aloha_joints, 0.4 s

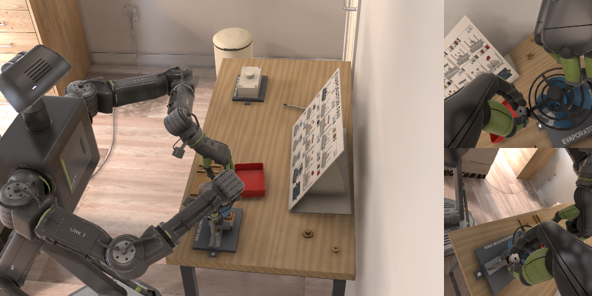R joints 79 19 -67 70 109 -95 -73, 480 -30 1011, 0 1 -100, -59 81 0, 12, tips 15 33 124, 23 60 125, 6 59 125, -10 43 56, -22 41 51. L joints 80 38 -74 119 51 -94 76, 476 110 1015, -1 0 -100, -100 -2 1, 12, tips 15 -32 124, 24 -59 125, 7 -60 125, -10 -43 56, -22 -42 51. Torso joints 435. Base. Camera 781 -1083 2193, -18 74 -65, 98 18 -7
[1.390, 0.667, -1.297, 2.079, 0.888, -1.645, 1.320, 0.13, 0.015, -0.032, 0.124, 0.024, -0.059, 0.125, 0.007, -0.060, 0.125, -0.010, -0.043, 0.056, -0.022, -0.042, 0.051, 1.371, 0.326, -1.162, 1.225, 1.903, -1.650, -1.269, 0.12, 0.015, 0.033, 0.124, 0.023, 0.060, 0.125, 0.006, 0.059, 0.125, -0.010, 0.043, 0.056, -0.022, 0.041, 0.051, 0.435, 0.000, 0.000, 0.000]

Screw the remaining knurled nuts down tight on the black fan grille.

[1.377, 0.672, -1.301, 2.084, 0.872, -1.632, 1.325, 0.00, 0.016, -0.043, 0.121, 0.023, -0.054, 0.124, 0.006, -0.055, 0.123, -0.010, -0.043, 0.056, -0.021, -0.041, 0.051, 1.372, 0.324, -1.162, 1.220, 1.903, -1.652, -1.272, 0.00, 0.016, 0.041, 0.122, 0.023, 0.054, 0.123, 0.006, 0.056, 0.123, -0.011, 0.043, 0.056, -0.022, 0.042, 0.051, 0.435, 0.000, 0.000, 0.000]
